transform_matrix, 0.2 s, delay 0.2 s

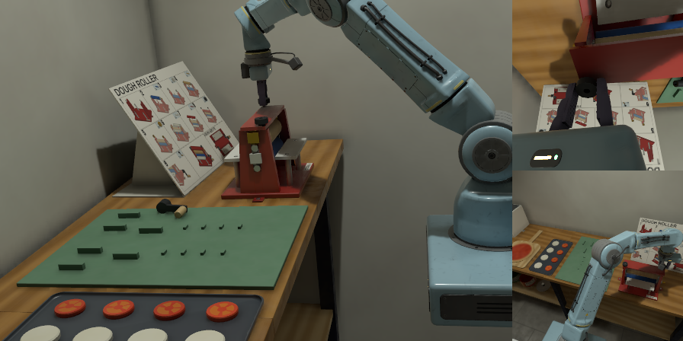R 559 -300 184, 0 0 -100, -11 99 0, 28. Base. Camera 189 1203 469, 25 -93 -29, -97 -23 -11
matrix: -0.994 -0.106 0.004 0.559 -0.106 0.994 -0.002 -0.300 -0.003 -0.002 -1.000 0.184; gripper: 0.028
base: 0.000 0.000 0.000

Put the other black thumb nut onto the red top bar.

matrix: -0.712 0.702 0.000 0.571 0.702 0.712 -0.003 -0.304 -0.002 -0.002 -1.000 0.185; gripper: 0.018
